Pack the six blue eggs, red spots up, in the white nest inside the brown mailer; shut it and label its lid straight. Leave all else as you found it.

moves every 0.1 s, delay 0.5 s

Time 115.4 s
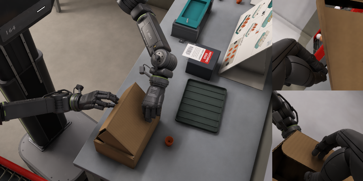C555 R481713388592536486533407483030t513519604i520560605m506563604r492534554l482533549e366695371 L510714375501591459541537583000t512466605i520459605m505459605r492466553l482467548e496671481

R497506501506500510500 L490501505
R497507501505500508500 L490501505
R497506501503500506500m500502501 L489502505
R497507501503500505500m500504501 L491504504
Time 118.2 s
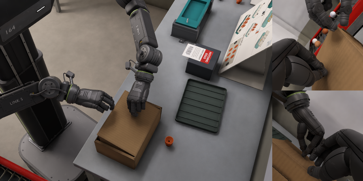C555 R479710381553584494583446482004t513530604i520548605m505546605r492534556l482533550e368691357 L499716380500591459540538583000t512460602i518461604m505460604r492464548l482466543e493673488

R496517502t502515493i497491496m499491495r500500497l500500498 L521473523498495502500m500499500r500501503
R498515502t503521489i496488494m499488493 L524482533495490506500m500499500
R499511501t502518491i497489495m499490494 L527492541492486508500t499505500i501496501m500496501l500500501
R499507501t501509497i499493498m500495498r499500498l501500498 L529498545491483509500t499512501i502489502m499488502r500500502l500500502
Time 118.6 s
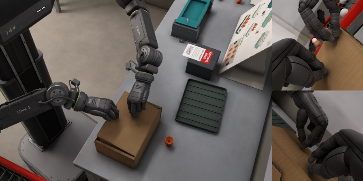C555 R482715377547588493587453487000t513535604i520543606m505542606r492534556l482533550e371690354 L499717381500591459540538583000t512461602i520460605m504459605r492464546l481465542e493673488

Rt501503499i501495498m500498499r499500498 L532500546491481508500t499519501i502482502m500484502r500501505l500501503
R499501500t501511496i497492497m499494497r500500498l500500498 L534500545492479506500t500516501m500484500
R499489499t502519491i496488495m498490494r500500498l500500498 L536498544494478503500t500510501i501489499m501491499r500501503
R500474497r500500498l500500498 L537496543495477500500i499494499l500500501
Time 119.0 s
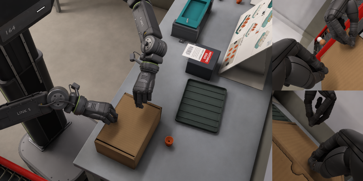C555 R481721377547588493587453487000t512539602i518543605m505540604r492534553l482533548e369691356 L506709389500590456533542585000t512462602i521460605m504459605r492465550l482466545e493669499

R504463487500494501500i498488494m499491494r500500498 L538494541496477499500t501501501i498498499r500500501l500500501
R507461476500487502500t502518491m498492495r500501498l500501498 L539494539497477498500l500500501
R510466466500481502500t502517491i499487494m498493495 L540494538499477497500l500500501
R511473462500479502500t501516492i496491496r500501498 L540494537501476496500t501499500i499500499m501501499
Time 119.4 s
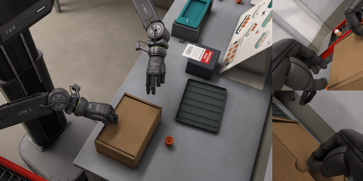C555 R481722377547588493587453487000t513539603i520543606m505540605r492534551l482533546e369691356 L517709404503585447509553584023t511479603i523444607m504442606r492466554l482467548e486667512

R511480462500478502500t500507497i497496499m498497498r500501498l500501498 L538493537503476496500
R510485465500478503500t499498500i499499500m498500500 L537493537504476497500m501501500l501500501
R509491469501478503500m498501501r499501500l500501500 L535493538505477498500
R510497474501478503500r500500502l500499503e538419458 L534493539506478499500e522452507
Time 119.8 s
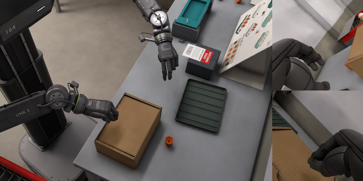C555 R483710373546589497589454495000t514540603i522540604m506540605r492534549l482534544e373683342 L531707419518582446486557581028t512481604i521441606m504440606r492466555l482467549e481663521

R510503481501480502500t500501499r500499503 L528495538506480500500e519455505
R508507479500484501500r500499503 L522495536505482502500
R505508478499488501500l501500501 L517497533504484503500
R503508476497489502500l501500501 L512496540502485504500
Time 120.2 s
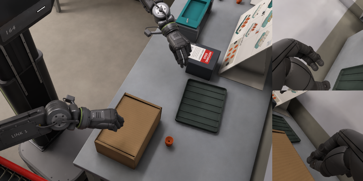C555 R487704361542590508588457519000t514538603i521543606m505540605r492535547l482535542e380663323 L545705432535583456466555576027t513481604i520441605m505441605r492466555l482467550e484653526

R502509481497488502500 L507496552498485505500
R500509488498489502500 L497498562492485503500
L488503564488486499500
L480507556486489496500
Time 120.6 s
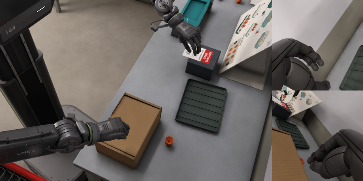C555 R491706355537591519582458538000t513537603i521542606m504541605r492535550l482534545e399633315 L556703445543585471448550569027t513481604i520441605m506441606r492466555l482467550e489639528

L477510546488490495500
L481509531491493496500
L488506517
Rm500500499
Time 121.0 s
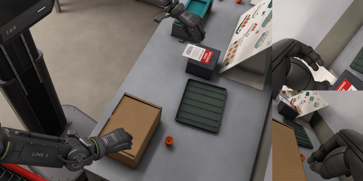C555 R492709349534592521577460550000t513537603i521542606m504541605r492535550l482534546e411623320 L558703463544586475434550557027t513481604i520441605m506441606r492466555l482467550e489624530

hold
hold
hold
hold
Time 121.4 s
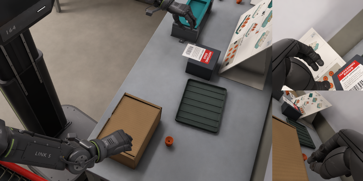C555 R491709349533592522577461551000t513537603i521542606m504541605r492535550l482534546e412623320 L552706478551580469432560542027t513481604i520441605m506441606r492466555l482467550e489621530

hold
Rt500501499
hold
Ri500499500
Rt500501500
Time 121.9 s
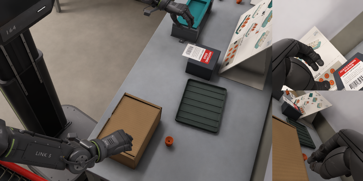C555 R492709349533592521577461550000t513537602i521542606m504541604r492535550l482534546e412623320 L551706479552580469431560541027t513481604i520441605m506441606r492466555l482467550e489621531

hold
R498499500
L498500500500500499500
L496506498498499496500
L494513495495499493500
L492522493491499488500
L491527491489499485500
L490531491488499483500
L489531489488499483500
L491529489489499484500
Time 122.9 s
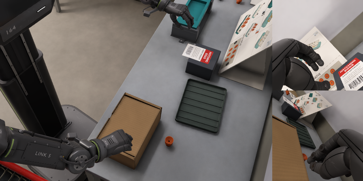C555 R491709349533592521577461550000t513537603i521542606m504541604r492535550l482534546e412623320 L551708478555577467433564539027t513481604i520441605m506441606r492466555l482467550e488625531

Ri499498499 L493525489490499485500
L498520490492500489500
L502515490495500492500
L508509489497500496500
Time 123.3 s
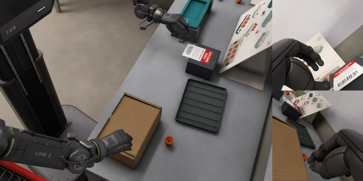C555 R491709349533592521577461551000t513537603i521542606m504541604r492535550l482534546e412623320 L549718475568560459447580529027t513481604i520441605m506441606r492466555l482467550e480648531

Rt500501499 L513504488t500498500i500503500m500504499e508511484
Ri500501500 L515501488t500496500i500504500m500506499e518501484
L515499491i500504500m500505500e525493484
Ri501501500 L510499495t500497500i500504500m500504500e521492488
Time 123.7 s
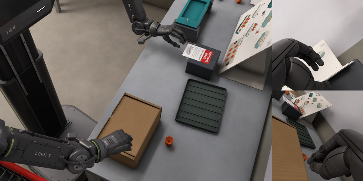C555 R491709349533592521577461550000t513537603i520541605m504541604r492535550l482534546e412623320 L548725471576545453459589520027t513481604i520441605m506441606r492466555l482467550e475665523

Lt500497500i500504500m500504500e511495494
L500499500t500497500i500504500m500505500
Lt500497500i500504500m500505500
Lt500497500i500504500m500505500
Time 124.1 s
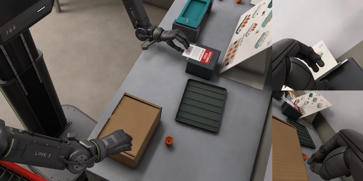C555 R491709349533592521577461550000t513536602i520541605m504541604r492535550l482534546e412623320 L553727467577543453461590518020t513478604i520445605m506446605r492466555l482467550e480667518

Lt500497500i500505500m500505500
Lt500496500i500505500m500505500
Li500505500m500504500
Rt499501500 Lt500496500i500505500m500501500
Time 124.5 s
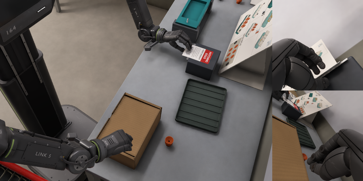C555 R491709349533592521577461551000t513536602i521540605m504541604r492535550l482534546e412623320 L555726467577543453461590519012t513475604i520449605m506451605r492466555l482467550e483666516

L499497500t500496500
Rt499501499 L500489499t500499500i499501500m499502499
L502481498t500495498i499502498m499505498r500500499l500500499
L505474497t501491497i498504498m499507497r500500497l500500498
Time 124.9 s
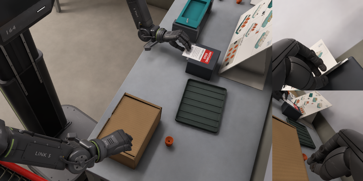C555 R491709349533592521577461550000t513536602i521540605m504541604r492535550l482534546e412623320 L555726466577543453461590519003t513471604i520455605m506456606r492466555l482467550e483666516

Ri501502501 L506470496t501490496i499504498
L509465495t501490496i499505498l500500498
L510463492500500500500m500505497r500500498l501500498
L505463485501500500500t501491497r500500498
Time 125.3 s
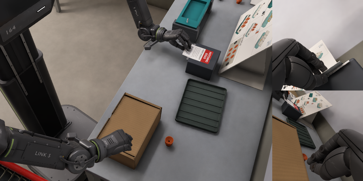C555 R491709349533592521577461550000t512536602i521540605m504541604r492535550l482534546e412623320 L555724466577543453461590519000t513469604i520457605m505458605r492466555l482467550e483663518

Rt499500500i499500500 L497465476r500500498l500500498
Ri499499500 L484471464502499500500m499505498r500500498l500500498
L472478455503499500500r500500498
L465482449504499500500
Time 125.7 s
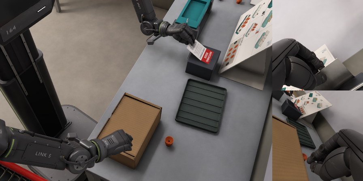C555 R491709349533592521577461550000t513537602i522542606m504541604r492535550l482534546e412623320 L558713465577544453460590519000t513468603i520459604m505459605r492466552l482467547e486655522

L462485448504499500500r500499498l500499498
L461486447503499500500
Ri499499499 L460488447502499500500e499524484
L460489448502500500500e499528479
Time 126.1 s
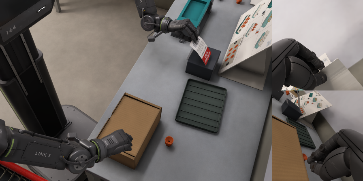C555 R492709349533592521577461551000t513536602i521542606m504541604r492535550l482534546e412623320 L555703454577545456460589520000t513468604i520459604m505459605r492466550l482467545e487650524

Ri499499499 L459491448t501490497r499499499l500499499e497531476
L459493449501500500500e494535472
Ri500498500e500502500 L458494449e487541469
L458495449e479545466
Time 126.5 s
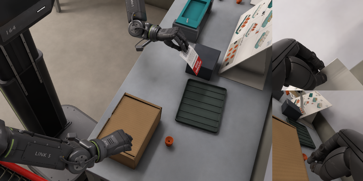C555 R491709349533592521577461550000t513536602i521542605m504541604r492535550l482534546e412623320 L542698436578547459459588523000t513468604i520459604m505459605r492465548l482466543e486656521

L457497449e471548464
Ri499498499 L458498450499501499500e470543461
Ri499498499 L457501451498502499500e466540459
L456503452497502500500e465535457
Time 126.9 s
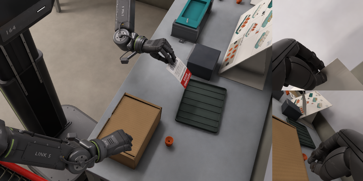C555 R491709349533592521577461551000t513536602i521542605m504541604r492535550l482534546e412623320 L528695417578548460458588524000t513468604i520458604m505459605r491464547l482465543e484668512

L456506453497502500500
L456507454496502500500
L459508457495503499500e471518459
L465508464e470514466
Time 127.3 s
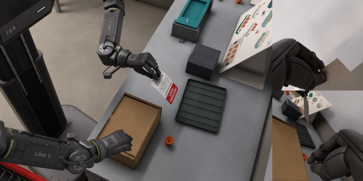C555 R491709349533592522577461550000t513536602i521541605m504541604r492535550l482534546e411623320 L514695399578547460459588524000t513468604i520458604m505459605r491464547l482465543e474684498

Ri499498499 L473507474497502500500e476509475
L484503486498502500500e487505485
Rt499501500m500499500 L493501495
hold
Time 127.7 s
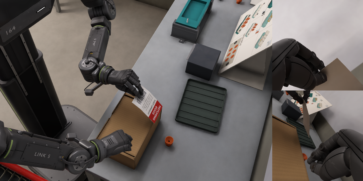C555 R491709349533592522577461550000t513536602i521541605m504541604r492535550l482534546e411623320 L499697383578545456460589521000t513468604i520458604m505459605r491464547l482465543e463693483

hold
hold
hold
L500500502
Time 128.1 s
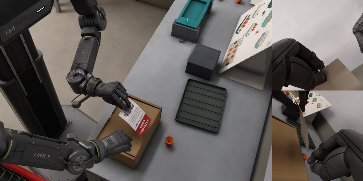C555 R491709348533592522577461550000t513536602i520541605m504540604r492535550l482534546e411623320 L492699375577544453461590519000t513468604i520458604m505459605r491464547l482465543e456696477

hold
hold
hold
hold
L499506502502500499500
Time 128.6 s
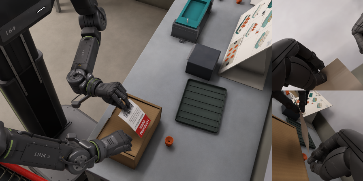C555 R491709348533592522577461550000t513537602i520542605m504540604r492535550l482534546e411623320 L492699375577544453461590519000t513468604i520458604m505459605r491464547l482465543e457696477

L497512503504500498500
L491520505504500498500
R500500503499500501500 L486524507
R507505515498500503500m500500501e508507504 L484527508e487502502
R515510528497500505500e515514509 L485528508e482503502
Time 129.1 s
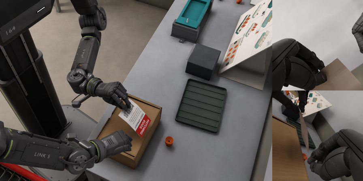C555 R491709348533592522577461550000t513537602i520542605m504540604r492535550l482534546e411623320 L492700376577544453461590520000t513468604i520458604m505459605r491464547l482465543e457696477

R523515541495500507500t499500500e525518516 L488529507e484503500
R526517545494500508500m500500499e532516522 L491526506t500491497m500506497e489502498
R523518540495500507500e531514523 L495518505
R518517530497500505500e524513520 L497508503
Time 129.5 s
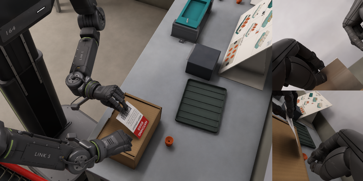C555 R492709349532593521577462551000t513537602i520542605m504540605r492535550l482534546e412623320 L489707377577544455462590523000t513468604i520458604m505459605r491464547l482465543e454696478

R512517520e517515516
R508516513 Lt500493498i499503499m499504498
R504511508 Lt500498499i500501499m500501499
R502505504 Lt500501500i500499500m500499500
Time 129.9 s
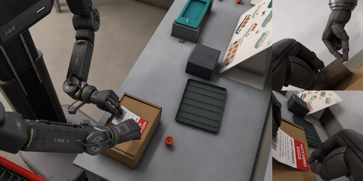C555 R500716363523596515580472553000t513536602i520542605m504540605r492535550l482534546e421629326 L485717379578544455462590523000t513468604i520458604m505459605r491464547l482465543e450697477

Rt500504499i498496499m500499500r500500501 Lt500501500i500498500m500499500
Rt501513495i497492497m500495498r500501500 Lt500502500i500497500m500498500
Rt502520491i496488495m500492495r500501499l500500499 Lt500502500i500497500m500497500
Rm500492495r500500498l500500498 Lt500506500i500493500m500492500r500500501l500501501
